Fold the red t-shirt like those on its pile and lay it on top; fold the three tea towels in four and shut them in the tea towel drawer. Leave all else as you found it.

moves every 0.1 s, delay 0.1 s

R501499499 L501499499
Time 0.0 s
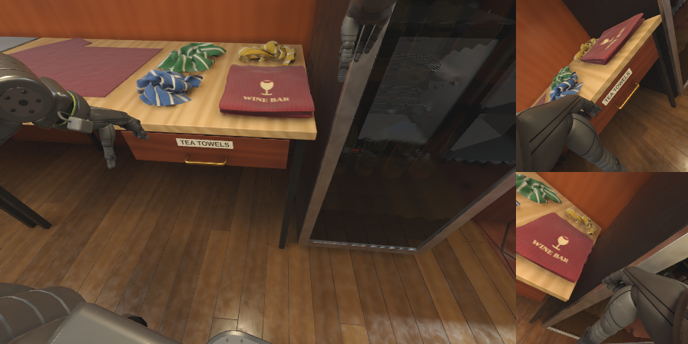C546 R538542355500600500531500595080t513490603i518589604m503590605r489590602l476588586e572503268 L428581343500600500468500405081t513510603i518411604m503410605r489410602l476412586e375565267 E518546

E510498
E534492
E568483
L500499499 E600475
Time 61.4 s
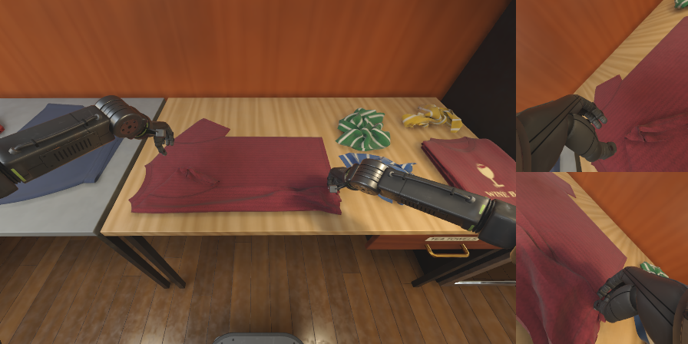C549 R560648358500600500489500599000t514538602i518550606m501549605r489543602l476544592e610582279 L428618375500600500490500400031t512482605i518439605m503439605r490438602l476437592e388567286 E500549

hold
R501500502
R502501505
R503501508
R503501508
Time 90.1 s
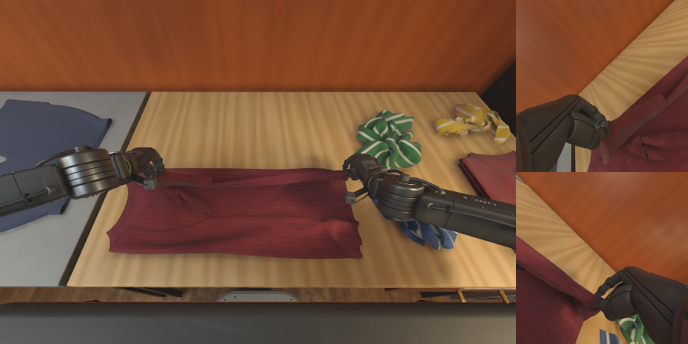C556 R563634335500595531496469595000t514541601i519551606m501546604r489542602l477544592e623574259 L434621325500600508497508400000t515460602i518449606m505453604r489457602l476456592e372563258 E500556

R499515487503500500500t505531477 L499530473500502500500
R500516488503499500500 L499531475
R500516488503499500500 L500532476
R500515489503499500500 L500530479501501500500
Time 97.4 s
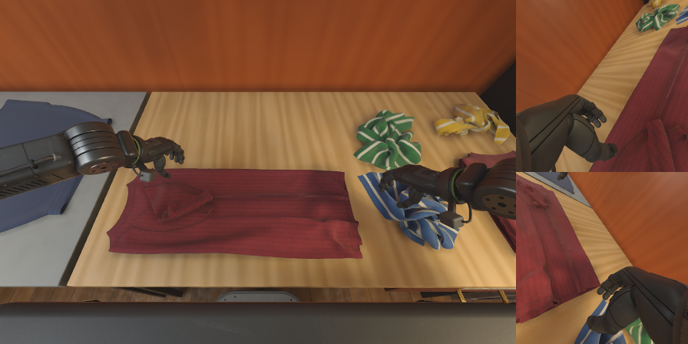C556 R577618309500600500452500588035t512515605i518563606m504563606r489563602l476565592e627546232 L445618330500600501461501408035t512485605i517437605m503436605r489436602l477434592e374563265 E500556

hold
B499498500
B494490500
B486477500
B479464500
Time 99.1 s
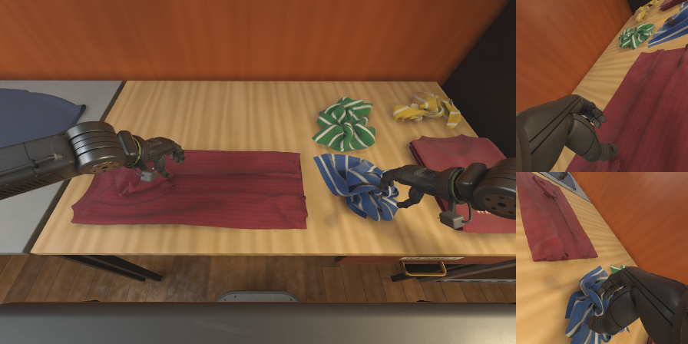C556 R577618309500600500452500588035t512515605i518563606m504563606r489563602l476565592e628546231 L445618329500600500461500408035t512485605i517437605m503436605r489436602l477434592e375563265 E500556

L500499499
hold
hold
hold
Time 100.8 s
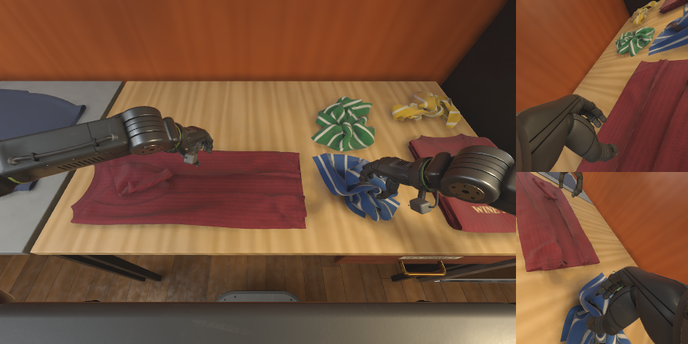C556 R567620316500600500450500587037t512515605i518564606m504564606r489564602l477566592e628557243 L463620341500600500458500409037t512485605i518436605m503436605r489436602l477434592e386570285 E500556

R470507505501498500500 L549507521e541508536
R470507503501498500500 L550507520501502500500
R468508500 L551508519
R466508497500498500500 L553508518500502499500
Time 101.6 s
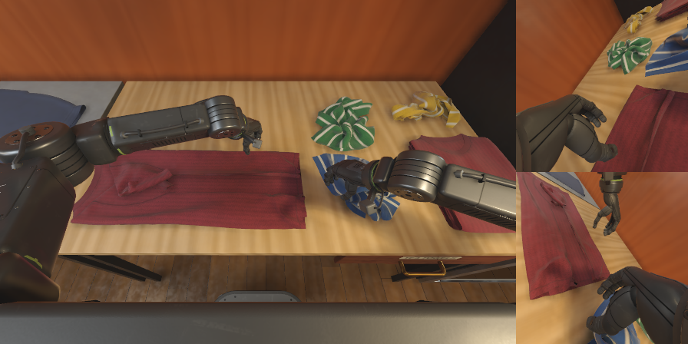C556 R546625317500600500447501585037t512515605i518564606m504564606r489564602l477566592e623572259 L496625355500600499455499411037t512485605i518436605m503435605r489435602l476434592e415576305 E500556

R463514488500497500500 L555514512501502500500e556506513
R465515487 L551515510501502499500
R471517488501498500500 L544518508501502499500
R476519488 L537521506
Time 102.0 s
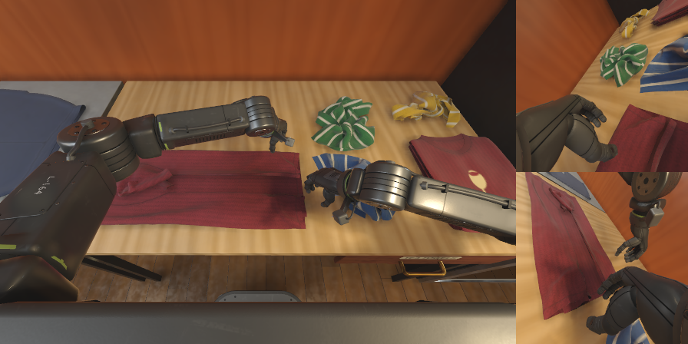C556 R535630314500600499445501583037t512515605i518564606m504564606r489564602l477566592e617582265 L514630359499600499453499412037t512485605i518436605m503435605r489435602l476434592e433578310 E500556

R481521489 L529523504
R486522490 L522524503
R490521492 L515523502
R492518493 L510520501
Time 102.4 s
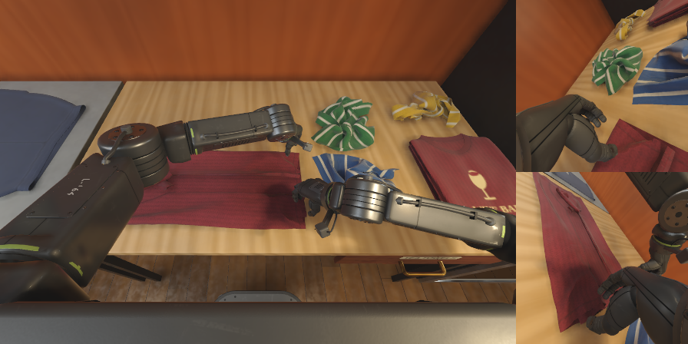C556 R528636311500600500444500583037t512514605i518564606m504564606r489564602l477566592e613589267 L525637361500600500452500412037t512485605i518436605m503435605r489435602l476434592e445582310 E500556

R495514494 L506515500
R496509496e498502501 L504511499
R498505497e499500502
hold
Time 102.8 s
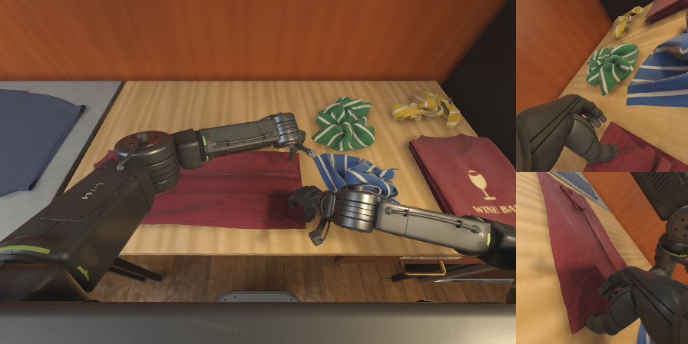C556 R526642309500600500444500583037t512514605i518564606m504564606r489564602l477566592e611592267 L528643362500600500452500412037t512485605i518436605m503435605r489435602l476434592e450585308 E500556

hold
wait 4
R498499499
hold
hold
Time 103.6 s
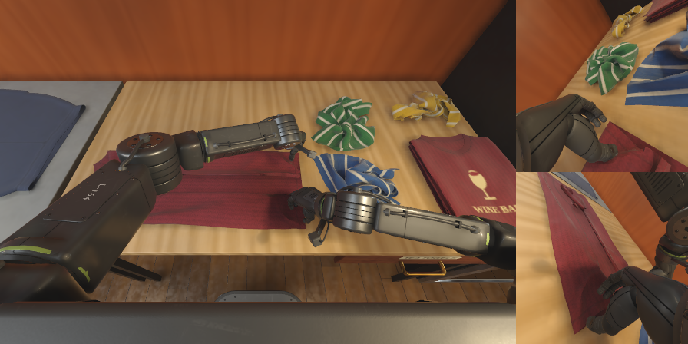C556 R526642309500600500444500583037t512514605i518564606m504564606r489564602l477566592e611592267 L528643362500600500452500412037t512485605i518436605m503435605r489435602l476434592e450585308 E500556

hold
hold
R499503499 L498502499
R499508499 L497506499
R499513500 L496510499
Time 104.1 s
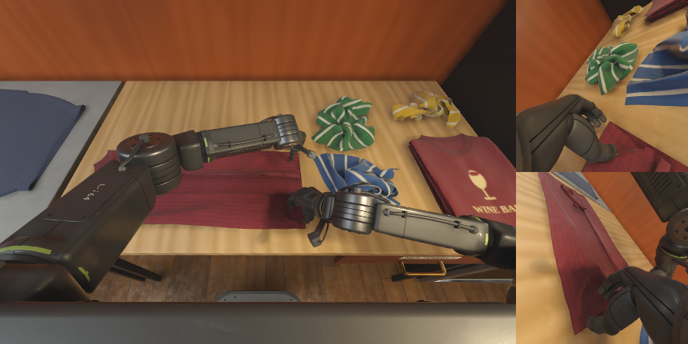C556 R526643309500600500444500583037t512514605i518564606m504564606r489564602l477566592e611592267 L528644362500600500452500412037t512485605i518436605m503435605r489435602l476434592e450585308 E500556

R499516500 L496513499
R499515500 L496513499
R499513499 L497511499
R499509499
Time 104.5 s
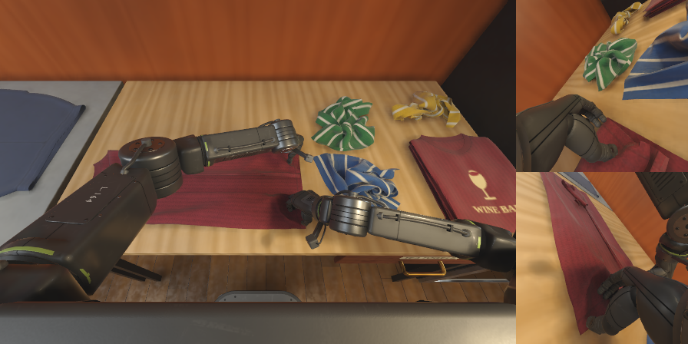C556 R526647309500600500444500583037t512514605i518564606m504564606r489564602l477566592e611594266 L527648362500600500452500412037t512485605i518436605m503435605r489435602l476434592e450587307 E500556

L499503499
hold
hold
Rm500501500
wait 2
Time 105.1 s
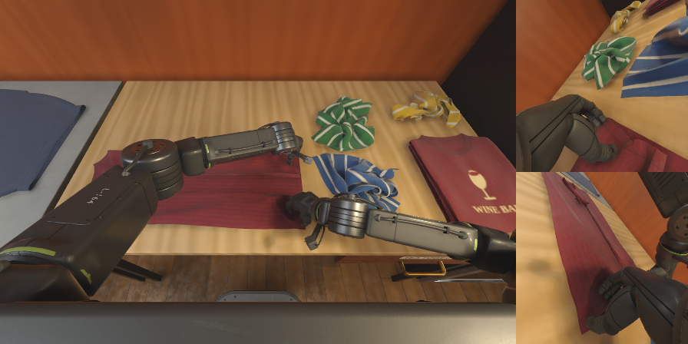C556 R526649309500600500444500583037t512515605i518564606m504564605r489564602l477566592e610595266 L527649362500600500452500412037t512485605i517436605m503435605r489435602l476434592e450588307 E500556

R499501499 L499501499t501501499
L499502499
R499502499m499501500 L499504499
L499504499
R499502499m500501500 L499504499
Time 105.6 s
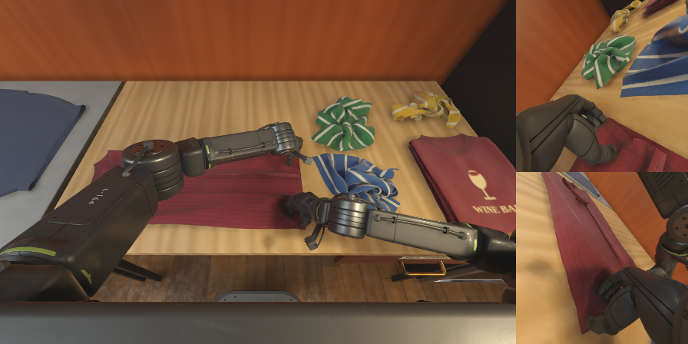C556 R526649309500600501444499583037t512515605i518564605m503564605r489564602l477566592e610595266 L527650362500600500452500412037t512486604i517436605m503435605r489435602l476434592e450588307 E500556

L499504499t501501501
Ri500500499
Rm500501500
hold
Lt501502501
Ri500500501
hold
Lt502502501
Rt501499500m501501501
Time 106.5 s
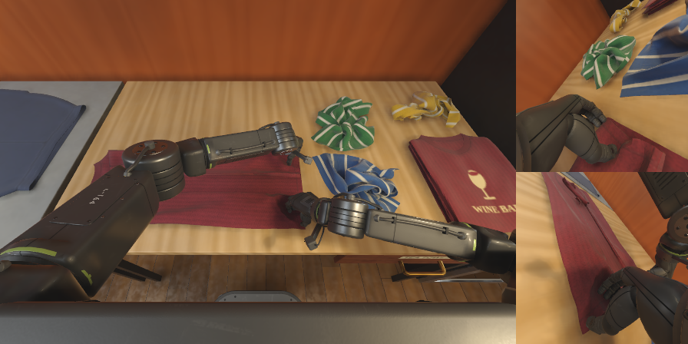C556 R526649310500600501444499583037t513514605i517564605m503564605r489564602l477566592e610595267 L527650362500600500452500412037t512485605i517436605m503435605r489435602l476434592e451588307 E500556

R499502499 L499503499
hold
Ri501500500m500501501
Lt502503500
hold
Rt499500500
hold
Rm500502501
Rt500501500
Lt503503501
hold
R500503500t500502500i500498500m500499501r501498500l500498500 Lt502499501i500502500m500502500r500502500l500501500
Rt501514497i500493499m500497499r500495500l500495500 Lt502486498i500508499m500504499r500506500l500506500
Rt502527492i499486497m500493498r500495500l500495500 L499503499t503471491i500516497m500509498r500506500
R500502499t503532487i499482495m500490497r500495500l500495500 Lt504464486i500518495m500510497r500506500l500506500
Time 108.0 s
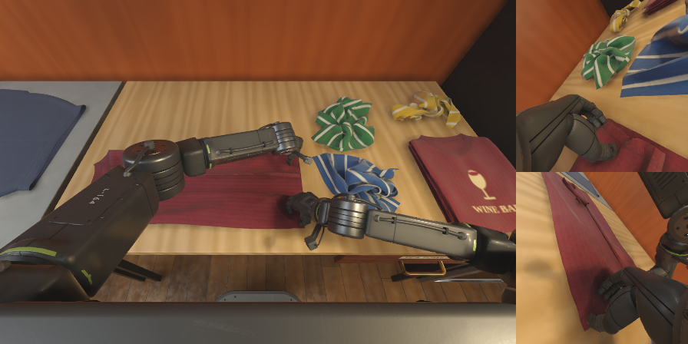C556 R526650310500600501444499583027t513522603i518561605m503562605r489561602l477563592e610595266 L527650362500600500452500412029t513481604i517441605m503438605r489439602l476437592e451588307 E500556

Rt503524490i499484496m500490498r500495500l500495500 Lt502477491i500512497m500508498r500506500l500506500
Rt501508497i500491498r500495500l500495500 Lt500497500i500504500m500504500r500506500l500506500
R499502498t500499502i500494500m500497501r500494500l500495500 L499500499t499503502i500503500r500506500l501506500
Rt500496503i500496500r500495500l500495500 L499501499t499505503i500502500m500502501l501505499
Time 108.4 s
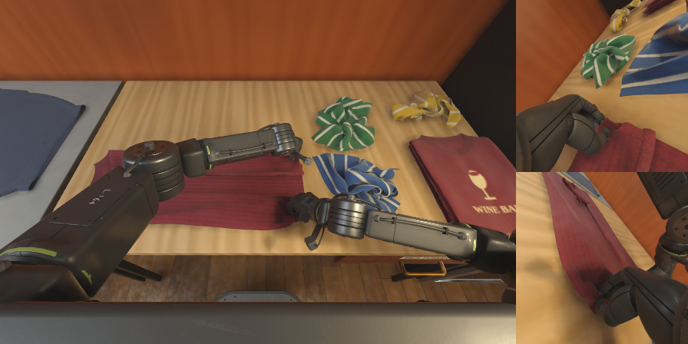C556 R526650309500600501444499583001t514540598i517553604m503554603r489556603l476557592e610595266 L527650362500600500452500412002t514462599i518449604m503446604r489446602l476444592e451588307 E500556

Rt499494503i500497500m500499501r500495500 L499502499t499506503r500504500l500504499
Rt499494503i500499500l501497500 L499503499t499506503i500500501
Rt499494502m500500501 Lt499507503
Rt499495502i501501501 Lt499508503r500501500l500501500
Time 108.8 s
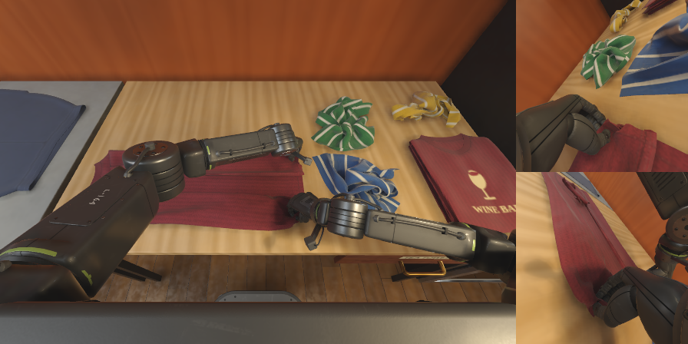C556 R526650310500600501444499583006t513533602i517552604m503553604r489550603l477552592e610595266 L527650362500600500452500412003t514464601i518449605m503447604r489451602l477449591e451589307 E500556

Rt500496502m500501501l500499500 Li500499500m500500501r500501500
Rt500496501i500502501m500502501r500501500l500501500 Lt499509503i500498500m500499501r500499500l500499501
R500503499t500494501i500504501m500503501r500505500l500505500 Lt499512503i500496500m500497500r500494500l500494501
Rt500493501i500505501m500504501r500507500l500507500 Lt499514503i500495500m500496500r500492500l500492500
R500502499t500493501i500505501m500505501l500506500 L498503499t499514503m500496500r500493500l500493500
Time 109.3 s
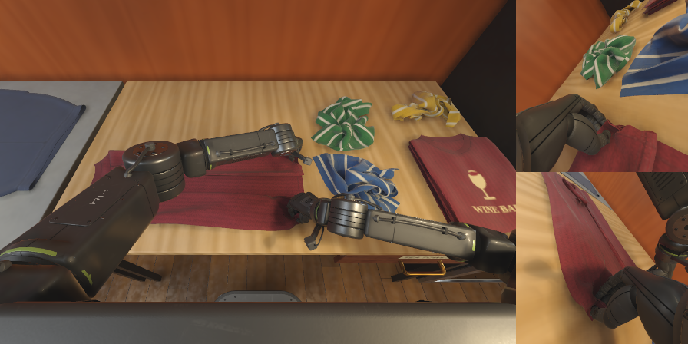C556 R526650310500600501444499583012t513528604i517552604m503553604r489551603l477553592e610595266 L527650362500600500452500412006t514465601i518447605m503447605r489449602l477448592e451589307 E500556

Ri501506501 Lt499515504
Rt499500500i501503501m500502501r500498500l500498500 L498503499t499510503i500501500m500502500r500501500l500501500
Rt500503500i500502501 Lt500498500i500504499m500503499r500505500l500505500
R499503500t501513497i500496499m500499500r500495500l500495500 Lt502484494i499511497m501506498
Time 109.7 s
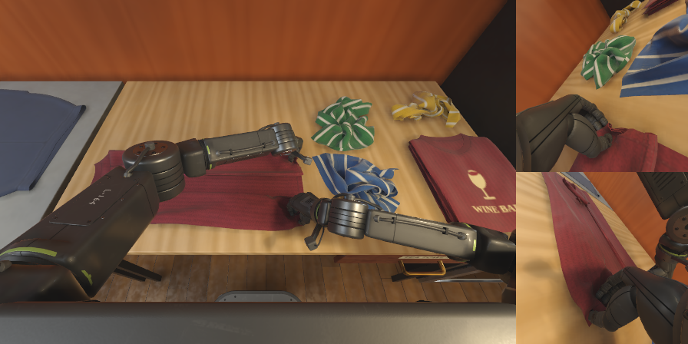C556 R526650310500600501444499583020t513522604i518554605m503555604r489556603l477558592e610595266 L527650362500600500452500412014t513470602i518443605m503443605r489443602l476441592e451589307 E500556

Rt502522493i500491498m500496499 L498503499t499505502i500499500m501500500r500501500l500501500
Rt502522492i500490497m500495499r500497500l500497500 L499502500t500496500i500502500m500502500r500502500l500502500
R500502499t501510496i500493498m500497500r500498500l500498500 Lt501488495i500508498m500505499r500502500l500502500
Rt501508497i499493498m500497500r500497499l500497500 L499503499t502483492i499513496m500507498r500503500l500503500
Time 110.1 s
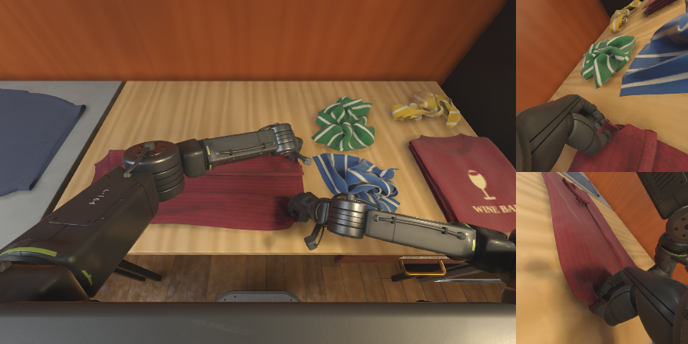C556 R526650310500600501444499583002t514536601i518551604m503552604r489552603l477553592e610595266 L527650362500600500452500412005t514464601i518447604m504446604r489447602l476445592e451589307 E500556

Rt501512494i499490497m500496499 Lt503476486i499516494m500509497r500503500l501503500
Rt501511495i500491497 Lt503480488i499514494m500508497r500503500
Rt501509497i500492498r500498500l500499500 Lt502484492i500512496m500506498l500502500
R500503499t501511495i500490497r500497500 Lt502483491i500514495m501507498r500502500l500502500
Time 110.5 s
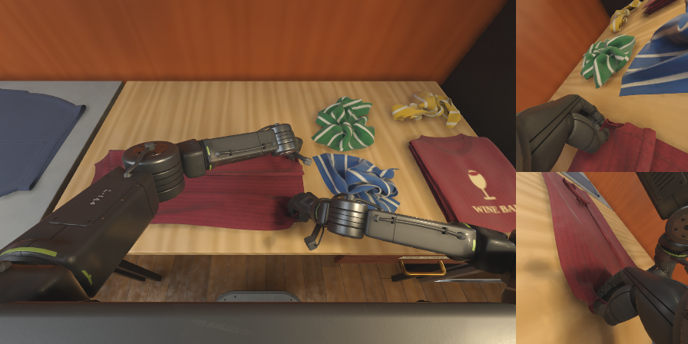C556 R526650310500600501444499583002t513536601i518551604m503551604r489550602l477550592e610595266 L527650362500600500452500412000t514461600i516449604m503450604r489451602l477449592e451589307 E500556

R500503499t503523487i499483494m501492498l500499500 Lt503478487i500517494m501509497l500502500
Rt505529481i499479491m501490497l500499500 Lt504474484i500519492m501510496r500502500
Rt505531479i499478490m500490496l500498500 Lt504472481i500521491m500511495l500501500
Rt505532478m500490495r501497499 Lt505471480i501521490m500511495l500501500
Ri499477489m500489495l500498500 L499503500i501522490m500512495r500501500l500502500
Rt506532477i499476489r500496500 Lt505471480r500501500
R500502499 Lt505470479
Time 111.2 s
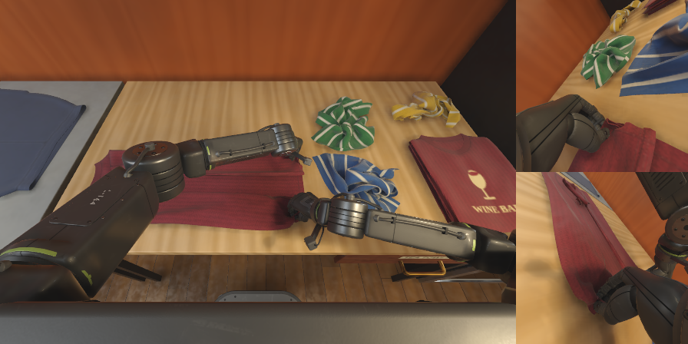C556 R526650310500600501444499583001t513537602i517551605m503550604r489548603l477548592e610595267 L527650362500600500452501412000t514461601i517449605m503450605r489454602l477452592e451589307 E500556

R500502499t505533477 Li499523489m501512494r500501500
Rm502489495l500499500 Ll500501500
Rr501497499 Lr500501500
R500503499i498475488
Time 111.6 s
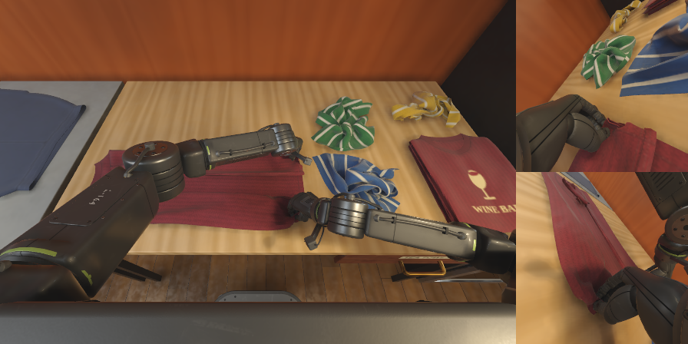C556 R526650310500600501444499583000t514537602i518551605m504549604r489547603l476546592e610595266 L527650362500600500452501412000t514461601i518449605m503451605r489455602l477454592e451589307 E500556

hold
Rm499489495
Rt505534476r500497499l500499500
hold
R500502499m501488495
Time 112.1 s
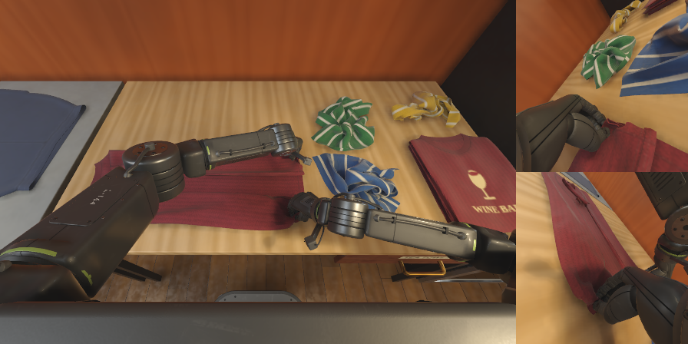C556 R526650310500600501444499583000t514537602i518550605m503548605r489546603l476545592e610595266 L527650362500600500452501412000t515461601i518449605m503451605r489455602l477454592e451589307 E500556

R499500499 L498500499
R498497499 L497496500
R497492498t505535476r501497499 L496490500m501513494
R495486498i498474487 L494483500
R492481498m500488494l501499500 L492478500
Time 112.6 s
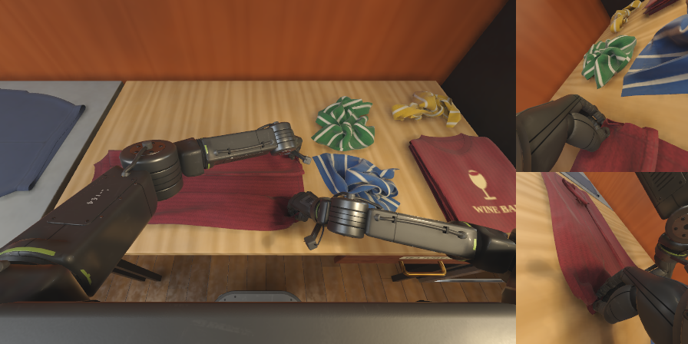C556 R525648309500600500444500583000t514537602i518551606m504548605r489545603l476545592e610595266 L526649362500600500452500412000t515460601i518449605m502451605r489456602l477454592e450588307 E500556

R490479498r500497499 L489477500t504470479i498524489r500501500
R489479499t505535475 L488478500
R488480500 L487479501
R487481500 L487481501i498525488l500501500
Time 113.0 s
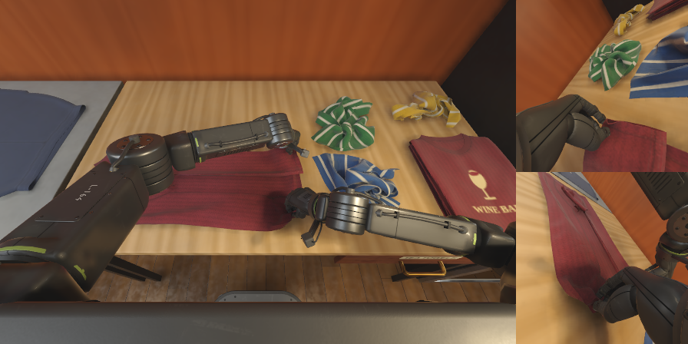C556 R523642309500600500444500583000t514537603i518551606m502548605r489545603l477544592e609595268 L523642362500600500452500412000t515460601i518449605m501452605r489456602l477454592e446586308 E500556

R486483500 L486483500t504469478m503513494
R488487500 L488487500r500501500
R491491500 L490491500
R495494499
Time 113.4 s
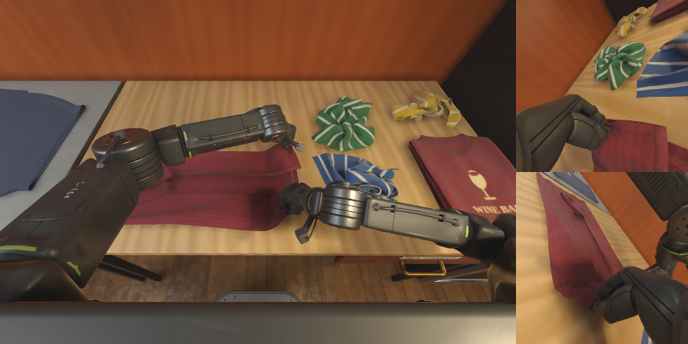C556 R519637309500600500444500583000t514537603i518551606m502548605r489545603l477544592e606596272 L520637363500600500452500412000t516460601i518448606m506451605r489457602l477455592e441583309 E500556

R497497499
hold
L499499499
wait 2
R498496499 L498496499
R497491498 L496491500500500499500
